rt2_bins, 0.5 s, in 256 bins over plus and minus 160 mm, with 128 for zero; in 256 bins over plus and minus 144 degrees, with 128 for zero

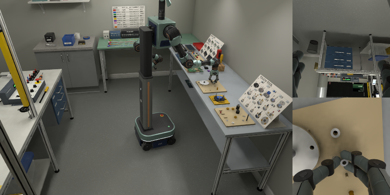R 555 -282 893, 6 -2 -100, 93 -35 6, 1, tips 0 -9 145, 12 7 146, -12 11 146. L -27 299 848, -76 10 -64, -14 -99 0, 126, tips 0 75 145, 12 -74 147, -12 -74 147. Base. Camera -720 -1947 1964, 25 80 -54, 95 -30 -1

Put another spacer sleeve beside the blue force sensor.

0 128 127 136 128 128 128 255 128 127 129 128 129 129 128 129 128 128 128 128 128 128 128 0 128 128 128 128 128 128 128 128 128 128 128 128
